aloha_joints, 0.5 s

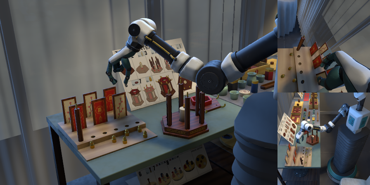R joints 47 -1 77 8 -88 -12, 643 -192 220, -1 1 -100, 96 26 -1, 29, tips 15 25 124, 23 69 125, 6 69 125, -10 40 66, -22 39 59. Torso joints 442. Base. Camera 12 794 611, 46 -82 -36, -88 -47 -5
[0.819, -0.020, 1.346, 0.145, -1.542, -0.210, 0.30, 0.015, 0.025, 0.124, 0.023, 0.069, 0.125, 0.006, 0.069, 0.125, -0.010, 0.040, 0.066, -0.022, 0.039, 0.059, 0.442, 0.000, 0.000, 0.000]

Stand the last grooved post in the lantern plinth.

[0.845, -0.058, 1.243, 0.046, -1.443, -0.136, 0.30, 0.015, 0.025, 0.124, 0.023, 0.069, 0.125, 0.006, 0.069, 0.125, -0.010, 0.040, 0.065, -0.021, 0.039, 0.060, 0.442, 0.000, 0.000, 0.000]
